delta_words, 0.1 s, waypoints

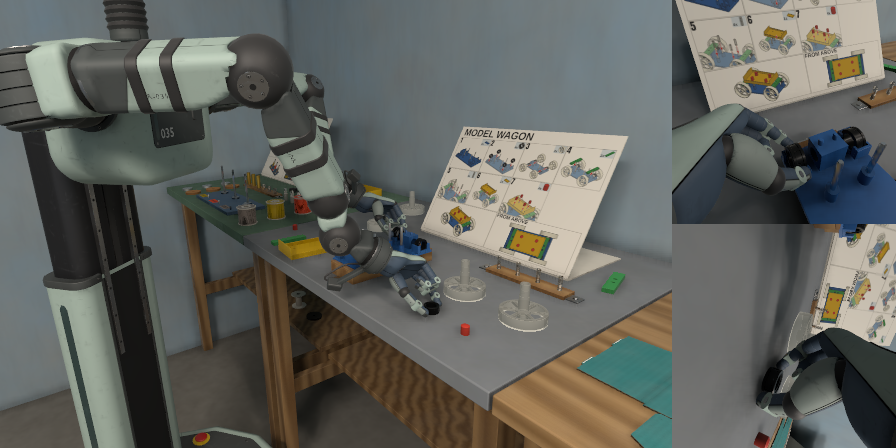R 148 364 710, 53 71 -47, 67 0 74, 20, tips 12 16 105, 13 61 105, 5 37 62, -9 34 55. L 129 318 999, 38 72 -58, -83 0 -55, 16, tips 12 -18 105, 13 -56 106, 6 -37 57, -8 -35 51. Base. Camera 374, -1 28 96, 100 4 0

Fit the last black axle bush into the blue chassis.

R down 1 tipaway 0 close 20t501506500i500493500m500500499r500500500 L right 0 tipaway 0 open 3t500503500i500497500m500500500r500500500 B500500500
